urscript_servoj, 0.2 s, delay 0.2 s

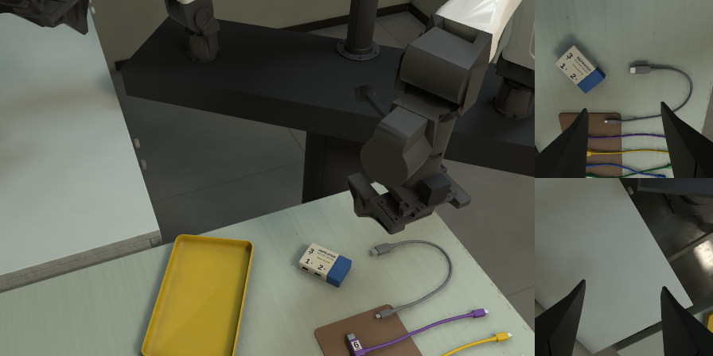R joints -30 6 91 84 91 -30, 268 -448 249, -3 -1 -100, 0 100 -1, 75. L joints 23 29 86 64 90 66, 397 113 136, 2 -1 -100, -68 73 -2, 72. Camera 930 117 690, -67 -22 -71, -30 95 0
servoj([-0.5180, 0.0998, 1.5963, 1.4656, 1.5933, -0.5153]) # right
rq_move(0) # right
servoj([0.4017, 0.5077, 1.5039, 1.1089, 1.5692, 1.1545]) # left
rq_move(10) # left

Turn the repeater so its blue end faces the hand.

servoj([0.4441, 0.6029, 1.4684, 1.0516, 1.5693, 1.4489]) # left
